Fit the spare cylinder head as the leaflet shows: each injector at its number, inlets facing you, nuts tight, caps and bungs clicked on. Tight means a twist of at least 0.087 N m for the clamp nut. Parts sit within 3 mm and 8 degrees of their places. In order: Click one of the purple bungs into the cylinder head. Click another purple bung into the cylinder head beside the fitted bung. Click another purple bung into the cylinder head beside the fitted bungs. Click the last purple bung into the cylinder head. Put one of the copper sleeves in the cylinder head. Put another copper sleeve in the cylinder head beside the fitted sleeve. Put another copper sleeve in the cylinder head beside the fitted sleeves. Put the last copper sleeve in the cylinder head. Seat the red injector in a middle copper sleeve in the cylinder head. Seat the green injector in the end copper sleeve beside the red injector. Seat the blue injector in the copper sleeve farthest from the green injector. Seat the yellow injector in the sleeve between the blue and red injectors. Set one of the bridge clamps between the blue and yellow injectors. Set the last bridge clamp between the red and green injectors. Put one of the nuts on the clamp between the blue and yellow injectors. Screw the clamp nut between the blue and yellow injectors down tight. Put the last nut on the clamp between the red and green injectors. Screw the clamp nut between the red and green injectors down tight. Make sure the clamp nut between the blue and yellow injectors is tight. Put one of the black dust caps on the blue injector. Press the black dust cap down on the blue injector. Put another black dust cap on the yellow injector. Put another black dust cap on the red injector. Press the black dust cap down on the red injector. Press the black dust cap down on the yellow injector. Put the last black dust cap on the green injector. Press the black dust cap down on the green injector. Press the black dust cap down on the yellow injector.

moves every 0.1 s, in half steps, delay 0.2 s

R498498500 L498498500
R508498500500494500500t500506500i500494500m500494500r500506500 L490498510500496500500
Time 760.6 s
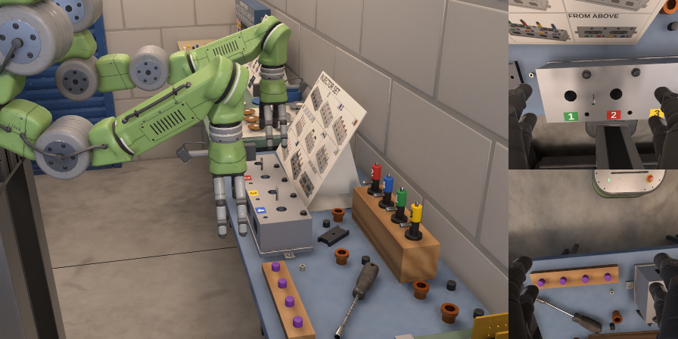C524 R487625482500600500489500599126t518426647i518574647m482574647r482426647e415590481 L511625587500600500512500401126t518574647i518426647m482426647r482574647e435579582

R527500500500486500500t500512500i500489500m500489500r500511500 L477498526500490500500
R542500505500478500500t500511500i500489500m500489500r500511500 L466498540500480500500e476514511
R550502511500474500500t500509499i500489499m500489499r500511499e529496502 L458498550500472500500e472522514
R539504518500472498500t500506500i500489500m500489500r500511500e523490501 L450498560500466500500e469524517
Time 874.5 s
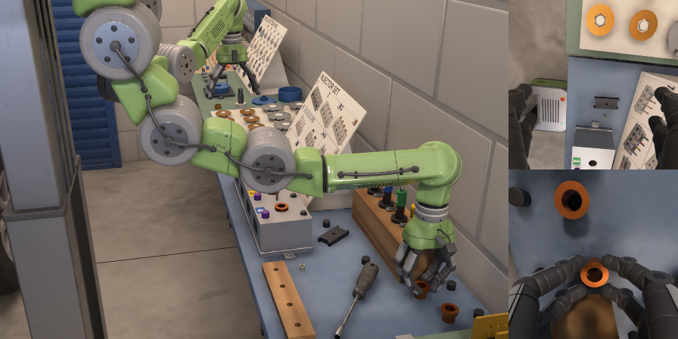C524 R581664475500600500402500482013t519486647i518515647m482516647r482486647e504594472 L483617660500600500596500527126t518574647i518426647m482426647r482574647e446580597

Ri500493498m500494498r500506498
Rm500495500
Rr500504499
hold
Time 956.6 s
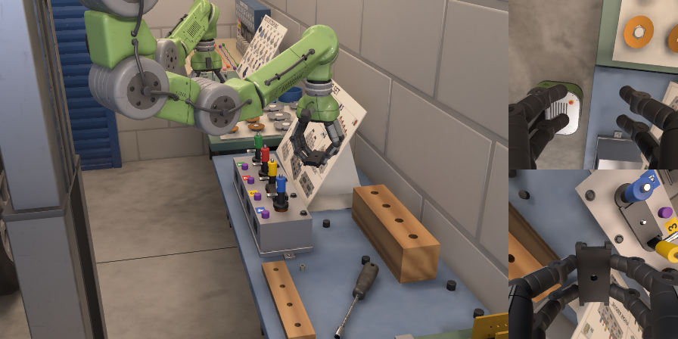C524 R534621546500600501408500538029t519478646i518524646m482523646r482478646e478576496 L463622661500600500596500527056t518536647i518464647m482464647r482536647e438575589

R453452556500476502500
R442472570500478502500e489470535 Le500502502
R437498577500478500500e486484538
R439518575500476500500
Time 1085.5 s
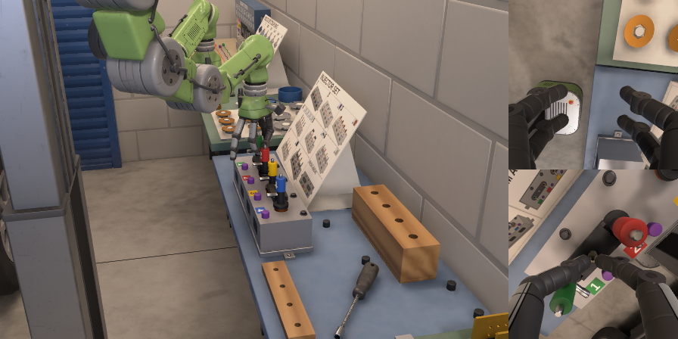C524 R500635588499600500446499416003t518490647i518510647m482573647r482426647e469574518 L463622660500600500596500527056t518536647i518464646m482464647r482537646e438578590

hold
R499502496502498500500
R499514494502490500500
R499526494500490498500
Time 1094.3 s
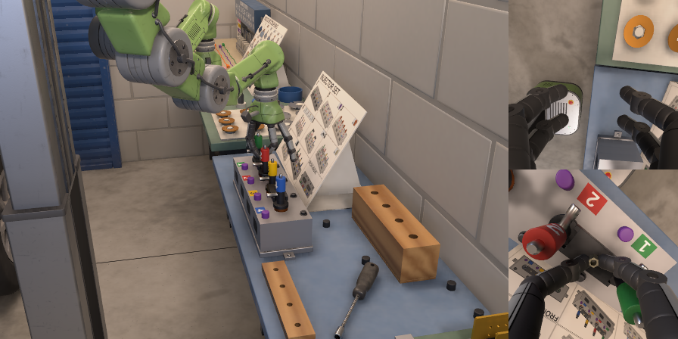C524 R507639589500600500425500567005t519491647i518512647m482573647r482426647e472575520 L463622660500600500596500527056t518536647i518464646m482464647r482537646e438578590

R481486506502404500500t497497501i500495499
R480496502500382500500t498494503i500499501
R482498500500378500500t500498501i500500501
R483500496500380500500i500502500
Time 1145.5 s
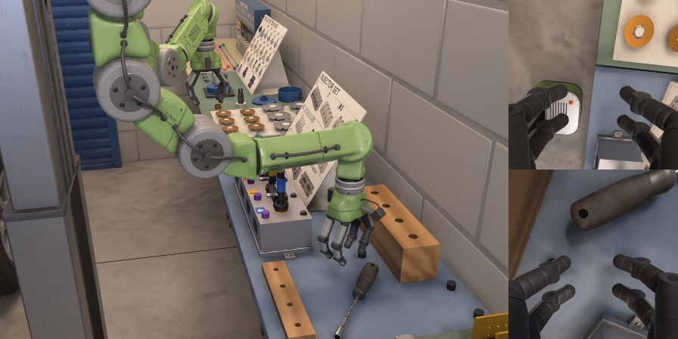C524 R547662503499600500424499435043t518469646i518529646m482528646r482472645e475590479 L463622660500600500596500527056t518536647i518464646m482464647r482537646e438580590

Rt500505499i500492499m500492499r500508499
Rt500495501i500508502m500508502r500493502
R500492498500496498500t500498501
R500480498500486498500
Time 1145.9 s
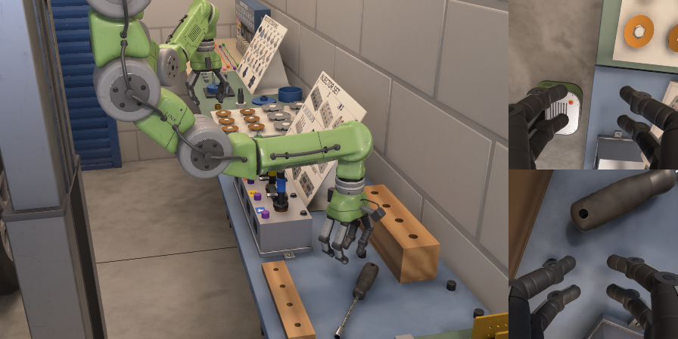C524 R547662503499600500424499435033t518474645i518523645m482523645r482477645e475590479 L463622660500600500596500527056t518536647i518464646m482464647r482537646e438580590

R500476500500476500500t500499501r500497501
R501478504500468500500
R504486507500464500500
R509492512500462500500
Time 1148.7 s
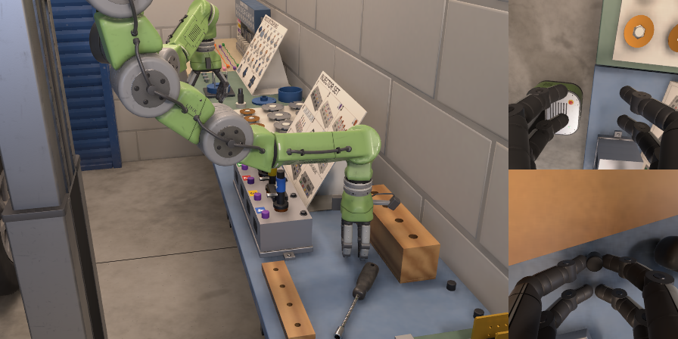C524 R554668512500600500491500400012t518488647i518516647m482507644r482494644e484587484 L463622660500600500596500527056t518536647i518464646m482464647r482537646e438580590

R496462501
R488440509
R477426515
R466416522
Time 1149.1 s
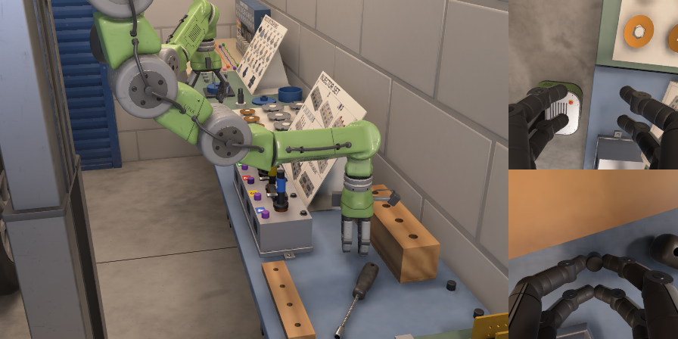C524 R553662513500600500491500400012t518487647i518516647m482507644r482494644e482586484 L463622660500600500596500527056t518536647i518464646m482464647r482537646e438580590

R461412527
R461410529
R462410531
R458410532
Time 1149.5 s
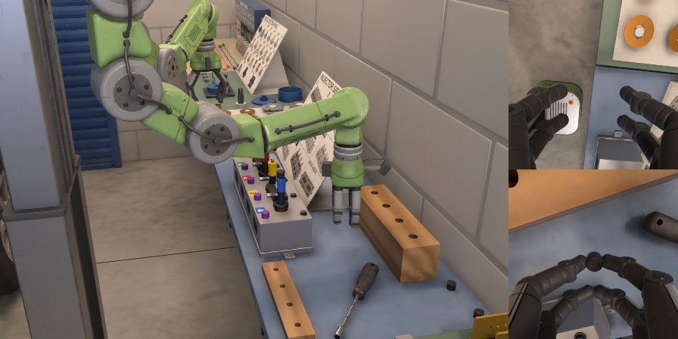C524 R547647517501600500491500400012t518487647i518516647m482507644r482494644e477585484 L463622660500600500596500527056t518536647i518464646m482464647r482537646e438580590

R454414533
R446426541
R435444549
R424468556
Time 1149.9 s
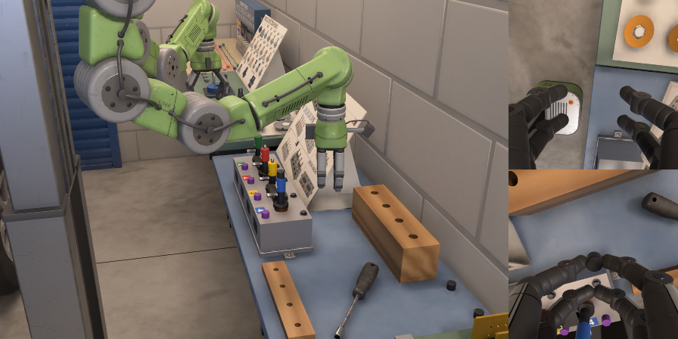C524 R539628524501600500491500400012t518487647i518516647m482507644r482494644e473580485 L463622660500600500596500527056t518536647i518464646m482464647r482537646e438580590

R419486561
R418496563
R419500561
R424500556
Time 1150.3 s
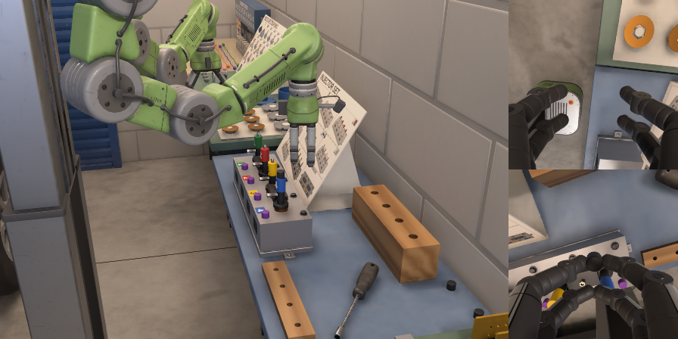C524 R522620538501600500491500400012t518487647i518516647m482507644r482494644e466578488 L463622660500600500596500527056t518536647i518464646m482464647r482537646e438580590

R431500550
R446498541
R461498527
R478498513
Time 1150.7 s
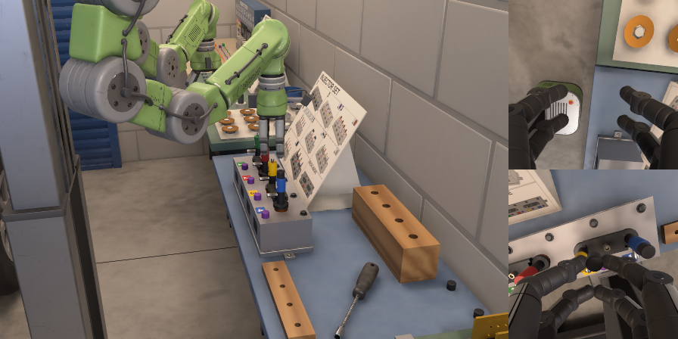C524 R508620549501600499491499400012t518487647i518516647m482507644r482494644e463579490 L463622660500600500596500527056t518536647i518464646m482464647r482537646e438580590

hold
hold
hold
hold
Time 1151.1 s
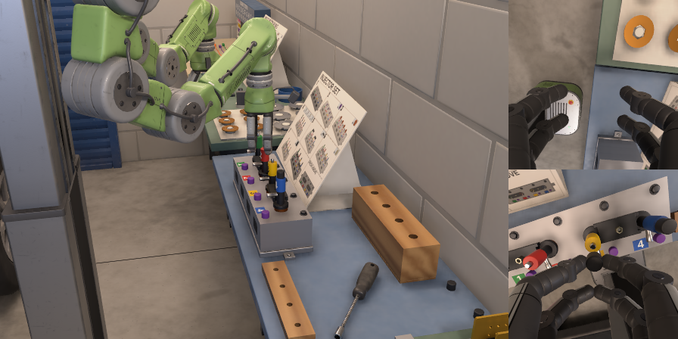C524 R503620553500600500491500400012t518487647i518516647m482507644r482494644e462579491 L463622660500600500596500527056t518536647i518464646m482464647r482537646e438580590

R506506499
R512512499
R510514498
R505512497
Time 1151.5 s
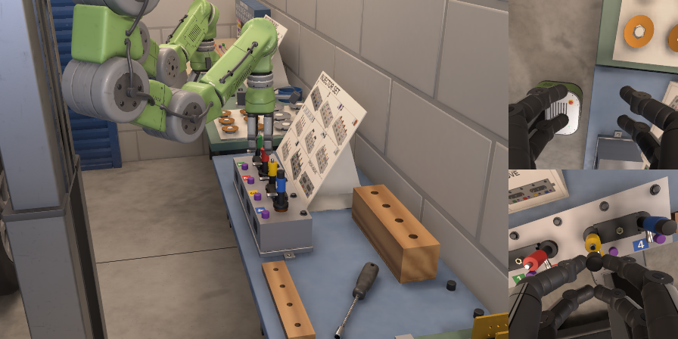C524 R503621553500600500491500400012t518487647i518516647m482507644r482494644e462579491 L463622660500600500596500527056t518536647i518464646m482464647r482537646e438580590

R502510498
R500510498
R497510497
R497510497
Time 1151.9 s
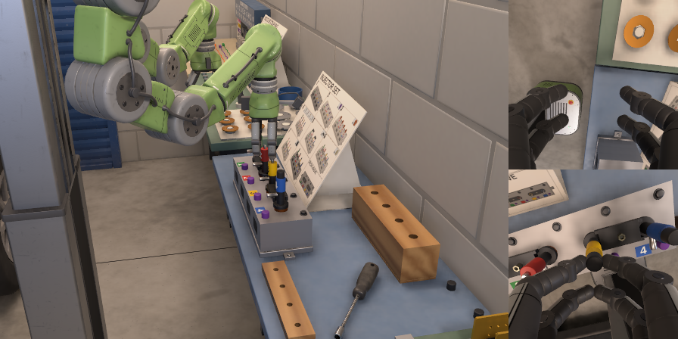C524 R505624553500600500491500400012t518487647i518516647m482507644r482494644e463581492 L463622660500600500596500527056t518536647i518464646m482464647r482537646e438580590

R498510498
R500508498
R500504498
R499504496
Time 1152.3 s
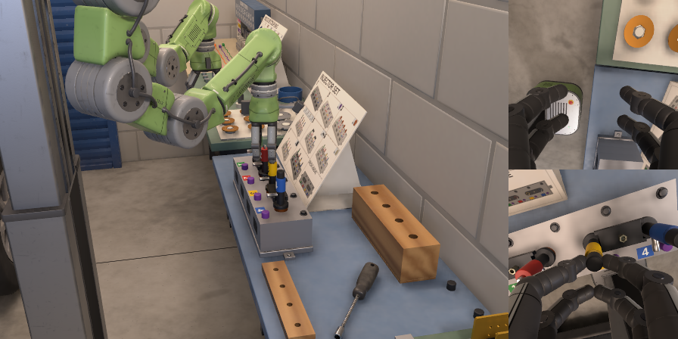C524 R505626553500600500491500400012t518487647i518516647m482507644r482494644e462582491 L463622660500600500596500527056t518536647i518464646m482464647r482537646e438580590

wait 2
Rt500506498i500491497m500498499r500502499
Rt500502499i500497499m500499500r500501500
Rt500499500i500501500m500501500r500499500
Rt500499500i500501500m500502500r500499500
Rt500498500i500502500m500502500r500498500
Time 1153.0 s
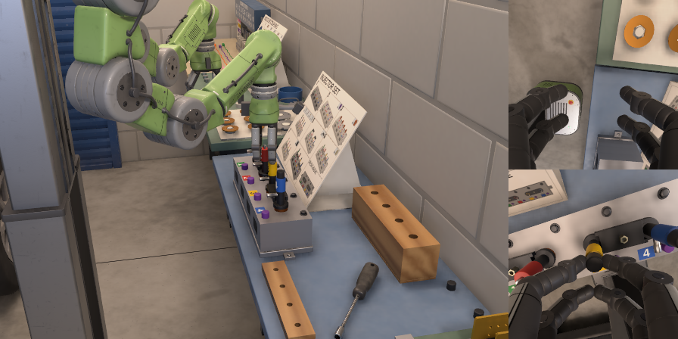C524 R505627553500600500491500400012t518487647i518516647m482507644r482493644e462582491 L463622660500600500596500527056t518536647i518464646m482464647r482537646e438580590

R498500498t500497500i500502500m500503500r500497500
Rt500494500i500506500m500507501r500492501
Rt500489500i500510500m500514502r500485502
Rt500488500i500512500m500517502r500483502
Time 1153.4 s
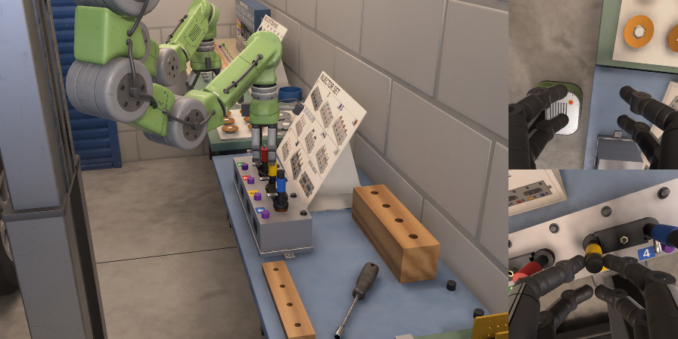C524 R505627553500600500491500400018t518484647i518518647m482510644r482491644e462582491 L463622660500600500596500527056t518536647i518464646m482464647r482537646e438580590

Ri500507500r500486502
Rm500508501r500492501
Rm500504501r500496500
hold
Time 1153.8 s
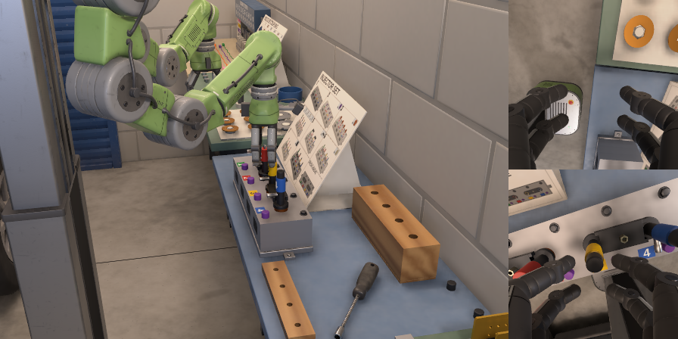C524 R505627553500600500491500400040t518472647i518529647m482525646r482475646e462582491 L463622660500600500596500527056t518536647i518464646m482464647r482537646e438580590

hold
Rr500499500
hold
R500496498
R500494498
R500490498
R497484497
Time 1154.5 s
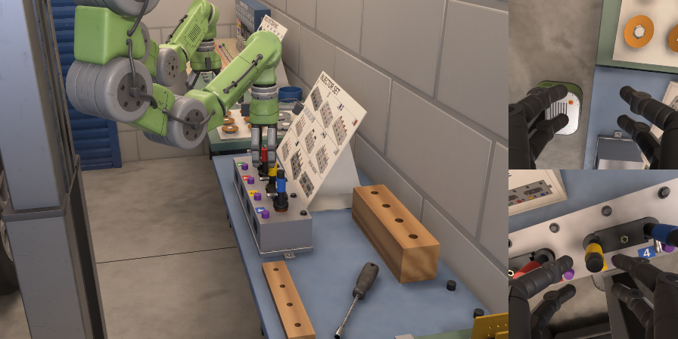C524 R505627553500600500491500400042t518471647i518529647m482528647r482471646e462582491 L463622660500600500596500527056t518536647i518464646m482464647r482537646e438580590

R497478497
R497480495
R498484492
R499490494
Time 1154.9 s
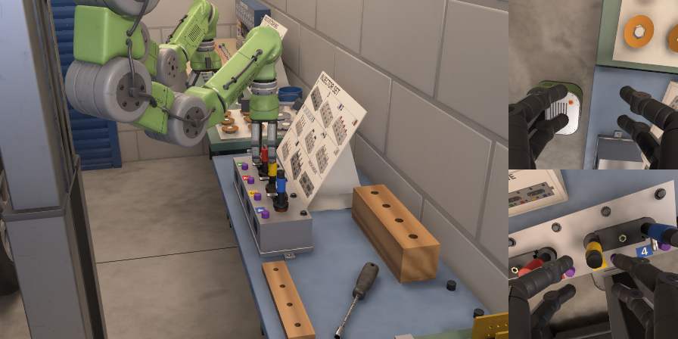C524 R505624553500600500491500400042t518471647i518529647m482528647r482471646e463581491 L463622660500600500596500527056t518536647i518464646m482464647r482537646e438580590

hold
hold
R497500484
R493498471
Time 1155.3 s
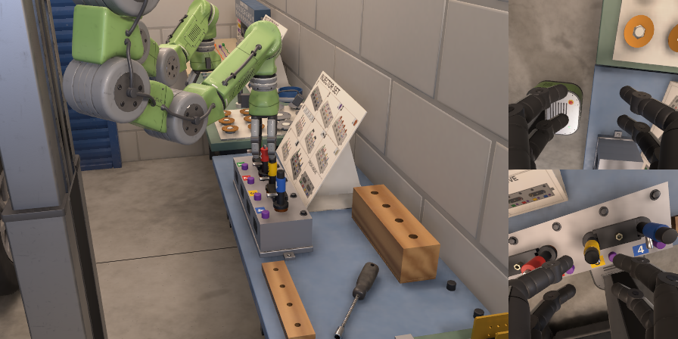C524 R505622552500600500491500400042t518471647i518529647m482528647r482471646e463580491 L463622660500600500596500527056t518536647i518464646m482464647r482537646e438580590

R495498466
R495500470
R497504478
R499504488
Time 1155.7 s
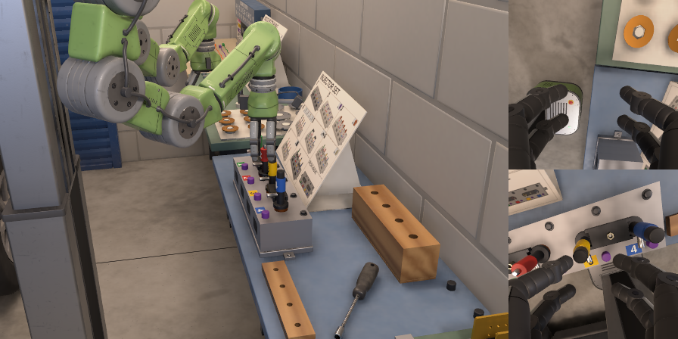C524 R504622547500600500491500400042t518471647i518529647m482528647r482471646e460581487 L463622660500600500596500527056t518536647i518464646m482464647r482537646e438580590

R499508494
R498512498
R497516497
R497520495
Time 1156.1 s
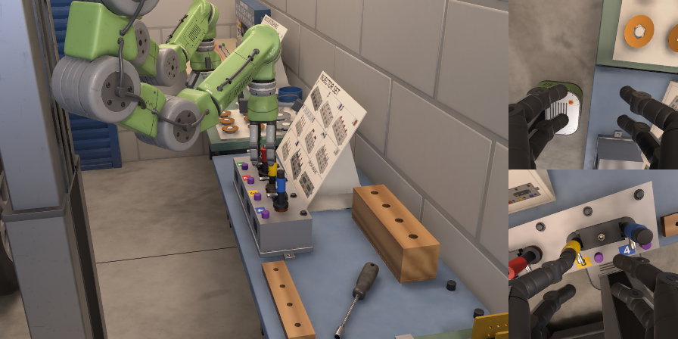C524 R504623545500600500491500400041t518472647i518529647m482528647r482471646e460581486 L463622660500600500596500527056t518536647i518464646m482464647r482537646e438580590

R496524493t501497501
R496526493
Rt501496502
R498526492
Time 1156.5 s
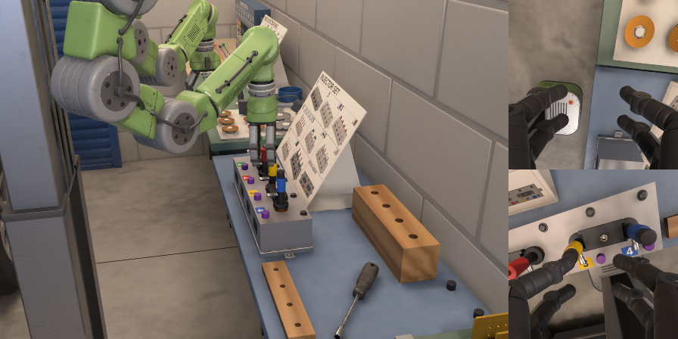C524 R504623546502600502491502400040t518473645i518529647m482528647r482471646e459582485 L463622660501600500596500527056t518536647i518464646m482464647r482537646e438580590

Rt501495503
hold
R498524492t501494503
R498514492493500506500
R499504494t500493504
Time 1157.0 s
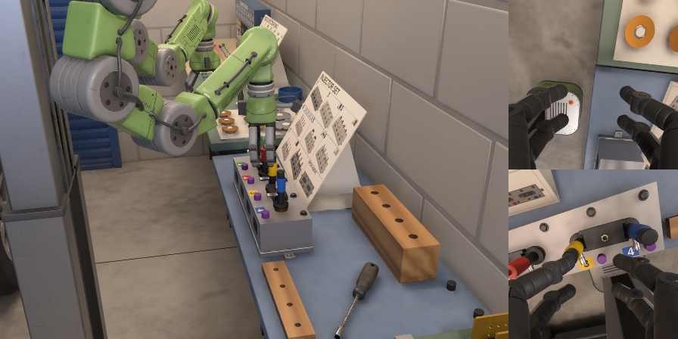C524 R504623546502600503491503400040t518473645i518529647m482528647r482471646e459583485 L462622660501600500596499527056t518536647i518464646m482464647r482537646e438580590

R501492496t500494503
R500484498
R498486500t500498500
Rt500503498
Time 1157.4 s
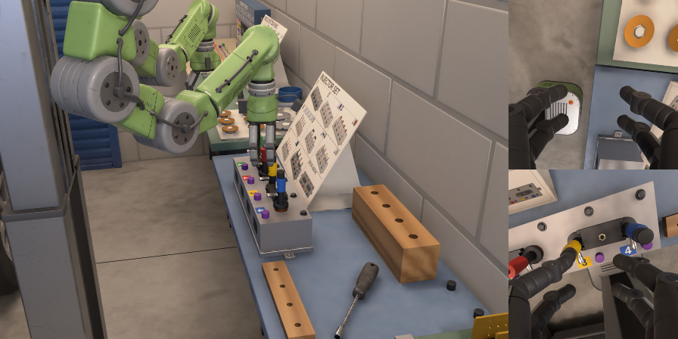C524 R504622545501600501491501400044t519469648i518529647m482528647r482471646e459581485 L463622660500600500596500527056t518536647i518464646m482464647r482537646e438580590

R497498497t500504498
hold
hold
hold
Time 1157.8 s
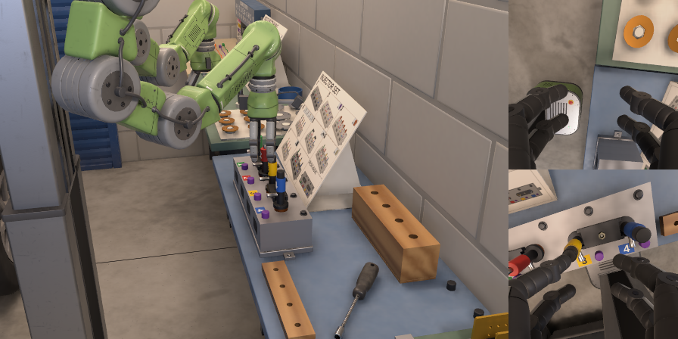C524 R504621545500600500491500400043t519470647i518529647m482528647r482471646e460580486 L463622660500600500596500527056t518536647i518464646m482464647r482537646e438580590

R502498516t500505500i500495500m500494500r500505500
R501500533
R502502536t500505500i500495500r500505500
R502506528t500505500i500495500m500496500r500505500
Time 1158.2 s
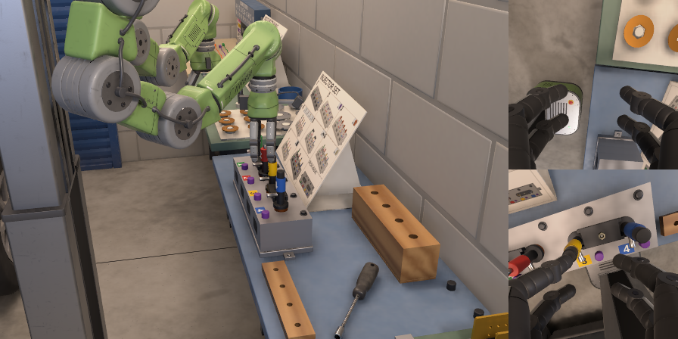C524 R505621546500600500491500400041t519471647i518529647m482528647r482472646e461580487 L463622660500600500596500527056t518536647i518464646m482464647r482537646e438580590

R499512515t500504499i500495499m500494499r500505499
R498520502t500512496i500482494m500482493r500517494
R497522497t500503499i500496499m500496499r500503499
R499518494t500508497i500488496m500489496r500511496
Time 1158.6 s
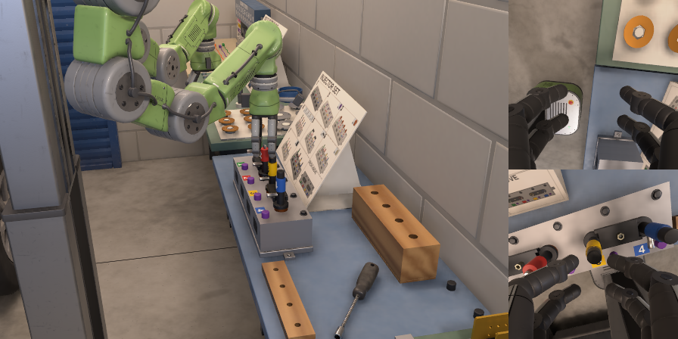C524 R505623553500600499491499400026t519479646i518521646m482520646r482479646e463581492 L463622661500600500596500527056t518536647i518464646m482464647r482537646e438580590

R497514497t500495502i500507503m500509503r500493503
R498514498i500509504m500508503
Rt500494502i500511505
Rt500498501i500505502
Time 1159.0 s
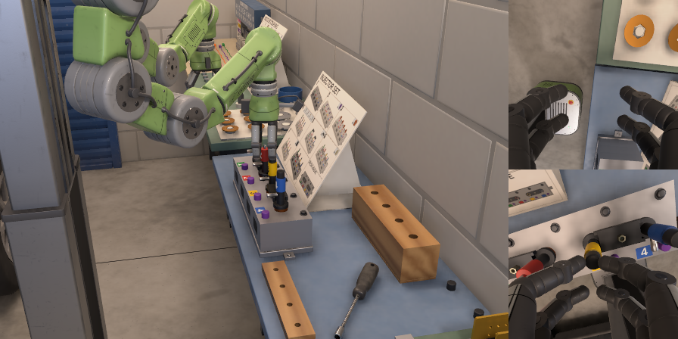C524 R505625553500600500491500400012t519485644i518513643m482511643r482488643e463582491 L463621660500600500596500527056t518536647i518464646m482464647r482537646e438580590

Ri500499500
hold
hold
hold
